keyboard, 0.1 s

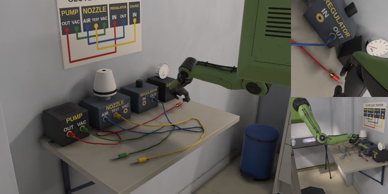R 161 533 1283, 35 91 24, -65 5 75, 15, tips 16 25 106, 17 66 107, 6 44 74, -10 40 66. Base. Camera 570, 0 37 93, 100 1 0

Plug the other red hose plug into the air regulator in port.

> r1 w3 e1 x1 thumb 1 -1 1 index 0 3 1 middle 0 0 1 ring 0 0 1
